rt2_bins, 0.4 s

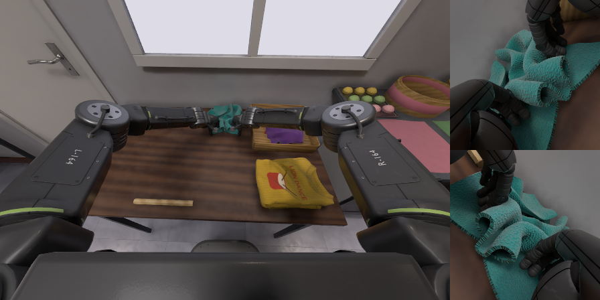R 661 -59 778, 7 2 -100, 95 31 7, 50, tips 12 8 105, 18 70 105, 4 70 105, -11 71 103, -24 73 92. L 661 56 776, 8 -3 -100, -91 40 -8, 50, tips 13 -8 104, 18 -70 105, 4 -71 105, -11 -71 102, -23 -73 92. Base. Head 0 54. Camera 128 0 1338, 59 0 -81, 0 -100 0

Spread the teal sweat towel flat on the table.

0 127 128 124 128 128 128 97 128 128 128 128 128 128 128 128 128 128 128 128 128 128 128 129 128 124 128 128 128 97 128 128 128 128 128 128 128 128 128 128 128 128 128 128 128 128 128 128 128 128
